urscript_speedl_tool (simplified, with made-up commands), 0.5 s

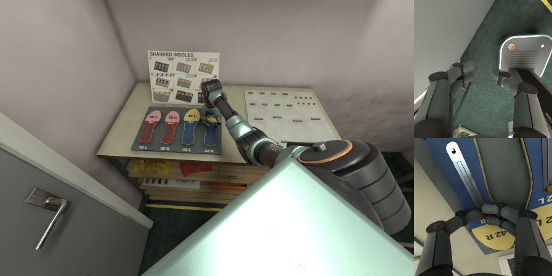R 20 637 585, 0 100 0, -92 0 40, 3, tips 0 -12 130, 12 6 130, -12 11 131. L -326 738 -121, -9 99 -10, 86 12 49, 30, tips 0 24 145, 12 -23 147, -12 -23 147. Base. Head -36 52. Camera 1512, 0 79 61, 100 0 0

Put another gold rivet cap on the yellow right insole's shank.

right: speedl(in_tool([0.003, 0.002, 0.012, -0.01, 0.01, -0.01]), a=5)
right: rq_move(255)
right: set_thumb([0.000, 0.000, 0.000])
right: set_index([0.000, 0.000, 0.000])
right: set_middle([0.000, 0.002, 0.001])
left: speedl(in_tool([0.000, 0.000, 0.000, 0.00, 0.00, 0.00]), a=5)
left: rq_move(194)
left: set_thumb([0.000, 0.000, 0.000])
left: set_index([0.000, 0.000, 0.000])
left: set_middle([0.000, 0.000, 0.000])
set_base([0.000, 0.000, 0.000])
set_head([0.00, 0.00])
